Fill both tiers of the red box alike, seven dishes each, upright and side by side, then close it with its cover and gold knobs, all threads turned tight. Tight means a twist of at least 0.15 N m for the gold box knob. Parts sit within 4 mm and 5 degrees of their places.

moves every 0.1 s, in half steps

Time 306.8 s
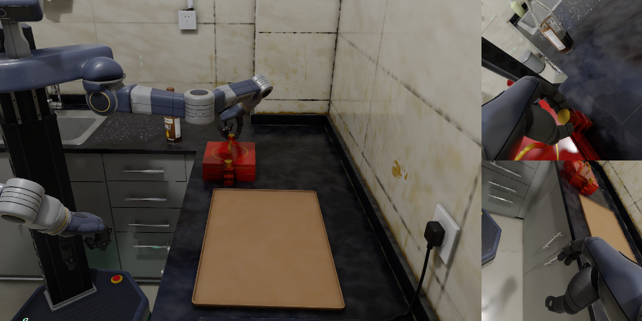C526 R412648426500600500555500584062t515508624i524585625m507585625r490540566l479539560e326607412 L492648600500600500596500472020t515472625i524436626m506437626r490460566l478461559e468595532

L497498501500512500500t500493498i499503499m500503498l501500499
L497500501500534500500t501486496i499506498m500506497r500500497l501500497
L498500499501560498500t501483494i499508497m500508496e483506437
L496498499501584498500t501486496i499506498m500506498r500500497l501500497
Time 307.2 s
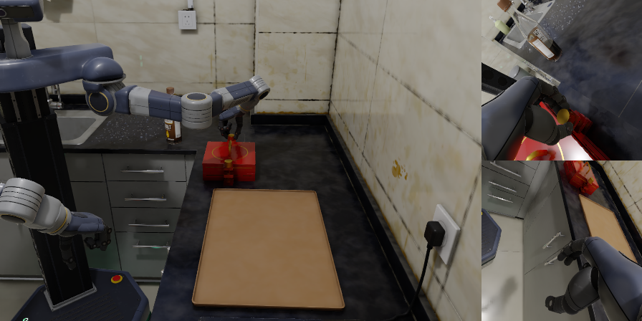C526 R412648426500600500555500584062t515508624i524585625m507585625r490540566l479539560e326608412 L492648600500600500586500448018t515470624i524437625m506438625r490460563l479461557e466596524

L496498499500598500500t501489497i499505498m500505498r500500497l501500498e461502409
L497498501500604500500t500488496i499506498m500505498r500500497l500500498
L497498501500604500500t500486496i499508498m500506498r500500497l500500498e462478432
L497496501503594499500t500484496r500500497l500500498e469462449
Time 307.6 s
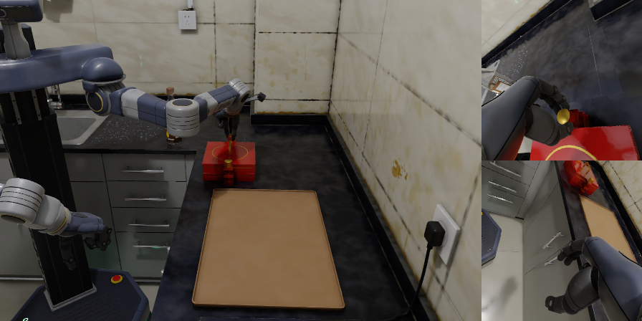C526 R412648426500600500555500584062t515508624i524585625m507585625r490540566l479539560e326608412 L491648600500600499526499403018t516470624i524437625m506438625r491460560l479461554e458594507

L497496501503584499500l500499498e479432474
L497498501502576501500r500499498l500499498e488410498
L497498501500568500500
L497498501500560500500
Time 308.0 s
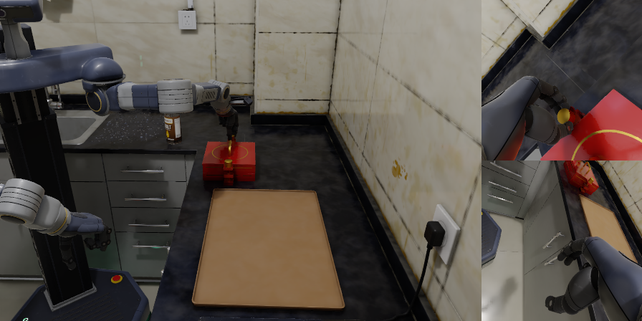C526 R412648426500600500555500584062t515508624i524585625m507585625r490540566l479539560e326608412 L491648600500600499469499405018t516470625i524437625m506438625r491460558l479460552e455576506

L497498501502558501500t500485495r499499499l500499499
L496498501502560501500t500488496i499507498m500505498e507468534
L496498501500562500500t500490497i499506498m500504498r499499499e519518524
L497498501500562500500t500489497i499507498m500505498r500498499l500499499e528550518
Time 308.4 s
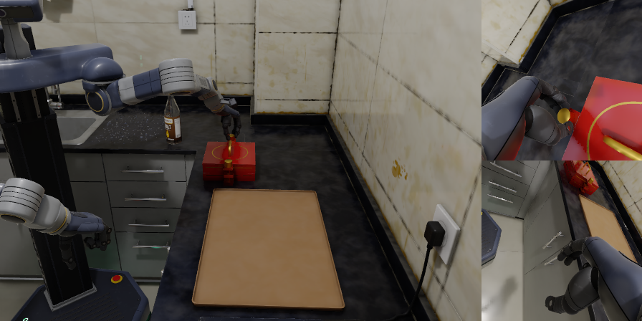C526 R412647426500600500555500584062t515508624i524585625m507585625r490540566l479539560e326607412 L491648600500600499431499427018t516470624i524436626m506438625r490459557l478459551e457569513

L497498501501570498500t500487496i499508498m500506498e533552532
L497498501501588498500t500485495m500507497
L497498501500604500500i499509497e537510597
L497496501498608499500
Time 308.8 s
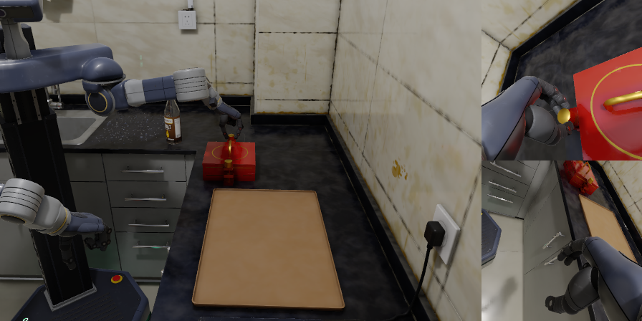C526 R412648426500600500555500584062t515508624i524585625m507585625r490540566l479539560e326607412 L491648600500600501402500482018t516470624i524437625m506438625r490457556l478458550e465576527

L497496501498608499500
L496496501497610501500
L496496499497604501500
L496498501497586501500e503512560
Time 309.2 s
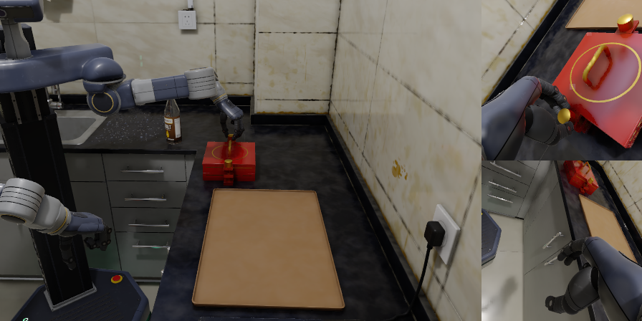C526 R412648426500600500555500584062t515508624i524585625m507585625r490540566l479539560e326608412 L492648600500600500418500557017t516470624i524437625m507438625r490457556l478458550e469582546

L494496500498562499500e497488546
L494496500500532500500
L494496500499510502500t499487496i498507498m499505498
Lt499486496i498508498m499506498
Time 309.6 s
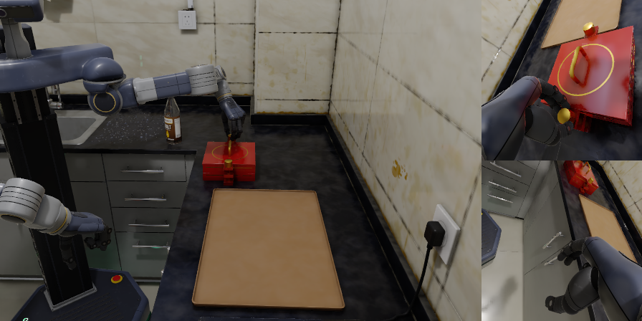C526 R412648426500600500555500584062t515508624i524585625m507585625r490540566l479539560e326607412 L491648600500600500438500578018t516470624i524437625m506438625r490457556l478458550e469580552

L496496501t499490497i499506498m500504498
Lt500494499i499504499m500503499
L496498501500498500500t500499500i500501500m500501500
L496498501500486500500t500501500i500499500m500499500
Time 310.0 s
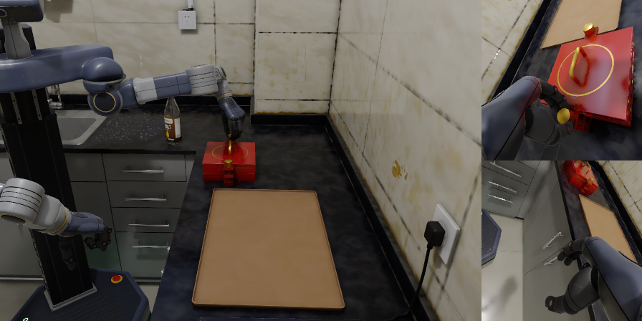C526 R412648426500600500555500584062t515508624i524585625m507585625r490540566l479539560e326608412 L491648600500600500437500578019t515471624i524436626m506437625r490457556l478458550e469580552

L496498501500460500500t500502500i500498500m500498500
L498498499500436500500t501503500i500497500m500497500
L498498499500414500500
L498498499500398500500
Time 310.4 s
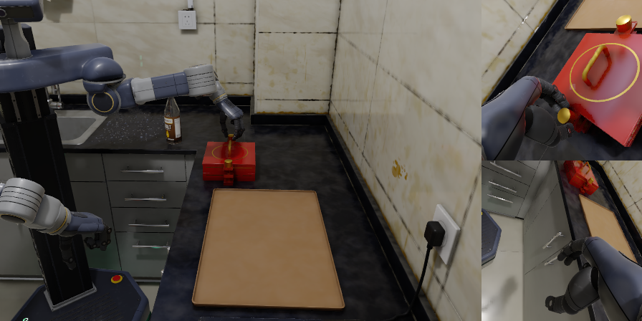C526 R412648426500600500555500584062t515508624i524585625m507585625r490540566l479539560e326608412 L491648600500600499409500542025t516473624i524433626m506434626r490457556l478458550e468579543

L498498499502394501500m500499500r500500503l500502503
L498498499502394501500t499500500r500501504l500501503e475500392
L498500499500392500500r500502507l501502506
L498498499502398501500l501501503e460504400
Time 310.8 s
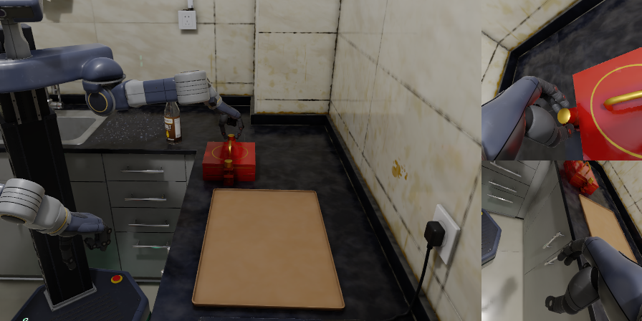C526 R412648426500600500555500584062t515508624i524585625m507585625r490540566l479539560e326607412 L491648600500600499407500463026t515474624i524432626m506433626r490459560l478460554e464579521

L498498499502414501500r500499503l500500502
L498498499502426501500r500500502l500500502
L499498502502432501500r500500502e474514451
L502498501502434501500r500501503
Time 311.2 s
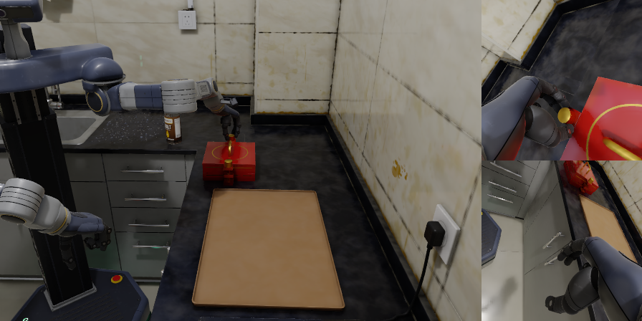C526 R412648426500600500555500584062t515508624i524585625m507585625r490540566l479539560e326607412 L491648600500600499444499417026t515474624i524432626m506433626r490459564l478460557e457580508

L500500500500434500500r500501501l500500502
L500500500500432500500r500501501e493552478
L499498502500426500500
L499498502500420500500e509556510
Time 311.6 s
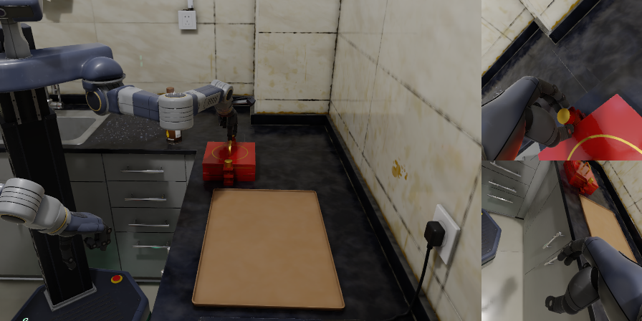C526 R412647426500600500555500584062t515508624i524585625m507585625r490540566l479539560e326607412 L491648600500600500492500400026t515474624i524432626m506433626r490460566l478460559e456591504

L497500501500412500500
L497498501500402500500e529536550
L497498501500394500500
L497500503498392499500e543500591
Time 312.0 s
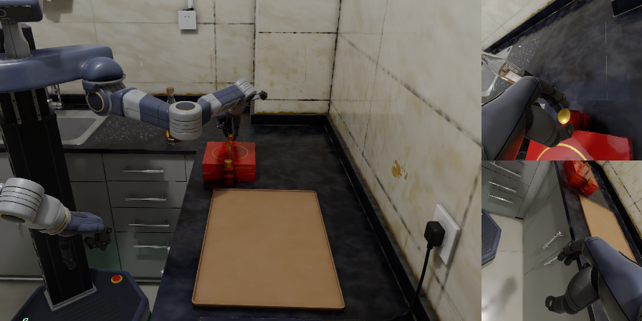C526 R412647426500600500555500584062t515508624i524585625m507585625r490540566l479539560e326607412 L491648600500600501560501420026t515474624i524432626m506433626r490460566l478460559e461599514

L497500501498400499500
L500498500498416499500e530482586
L498498499498440499500
L497496501498472499500
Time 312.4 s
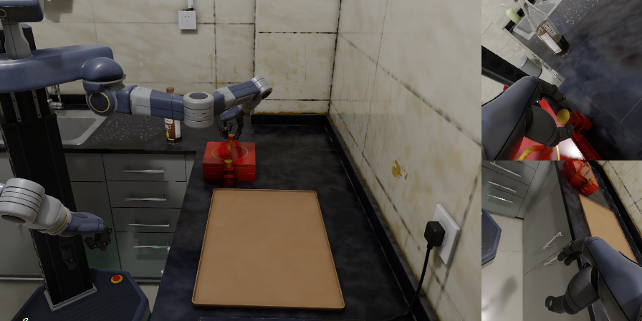C526 R412648426500600500555500584062t515508624i524585625m507585625r490540566l479539560e326608412 L491648600499600501595501470026t515474624i524432626m506433626r490460566l478460559e468597531

hold
L498498499497500497500
hold
hold
